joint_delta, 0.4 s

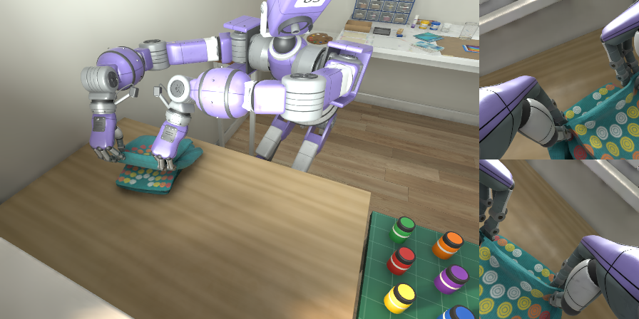R joints 124 44 -79 74 89 -71 -1, 648 -218 879, -15 -4 -99, 84 52 -15, 2, tips 13 28 123, 20 44 123, 4 46 125, -13 47 122. L joints 138 8 -100 86 72 -76 105, 583 -95 879, -6 -25 -97, -94 -31 14, 2, tips 17 -34 125, 21 -51 126, 6 -51 125, -13 -47 122. Torso joints 278. Base. Camera 897 420 1404, -58 -45 -67, -61 79 -1

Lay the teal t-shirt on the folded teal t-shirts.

R496488498484498501495498t506532488i498485492m502491494r500500500 L492503500491499507491498t502462482i498522490m499509495r500501500 B500500500
